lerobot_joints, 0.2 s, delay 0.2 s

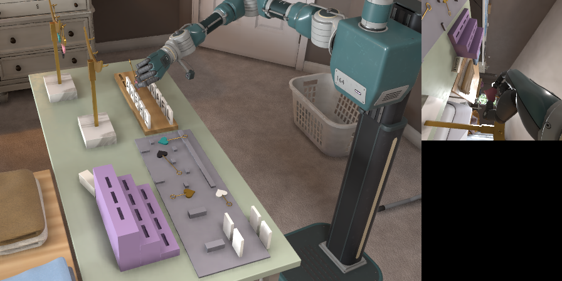R joints 80 81 -96 98 15 7 7, 630 -364 1001, 88 -19 -44, 31 92 23, 19, tips 17 23 106, 17 70 107, 6 45 63, -10 43 56, -22 42 51. Torso joints 676. Base. Camera 1089 936 1786, -40 -70 -59, -88 47 5
{"j1.pos": 80.2, "j2.pos": 81.2, "j3.pos": -95.6, "j4.pos": 97.9, "j5.pos": 15.3, "j6.pos": 7.5, "j7.pos": 6.8, "grip.pos": 19, "thumb_x.pos": 17.0, "thumb_y.pos": 23.4, "thumb_z.pos": 106.1, "index_x.pos": 17.0, "index_y.pos": 69.6, "index_z.pos": 107.4, "middle_x.pos": 6.3, "middle_y.pos": 44.6, "middle_z.pos": 62.8, "ring_x.pos": -10.1, "ring_y.pos": 43.3, "ring_z.pos": 55.7, "little_x.pos": -21.8, "little_y.pos": 42.0, "little_z.pos": 51.1, "t1.pos": 676.4, "forward.pos": 0.0, "left.pos": 0.0, "turn_left.pos": 0.0}

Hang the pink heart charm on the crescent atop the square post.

{"j1.pos": 74.1, "j2.pos": 71.7, "j3.pos": -91.0, "j4.pos": 73.8, "j5.pos": 11.4, "j6.pos": 30.0, "j7.pos": -6.3, "grip.pos": 4, "thumb_x.pos": 17.3, "thumb_y.pos": 29.9, "thumb_z.pos": 104.0, "index_x.pos": 18.2, "index_y.pos": 61.2, "index_z.pos": 104.6, "middle_x.pos": 6.3, "middle_y.pos": 44.6, "middle_z.pos": 62.7, "ring_x.pos": -10.4, "ring_y.pos": 42.7, "ring_z.pos": 55.8, "little_x.pos": -21.3, "little_y.pos": 41.6, "little_z.pos": 51.5, "t1.pos": 676.4, "forward.pos": 0.2, "left.pos": -0.2, "turn_left.pos": 0.0}
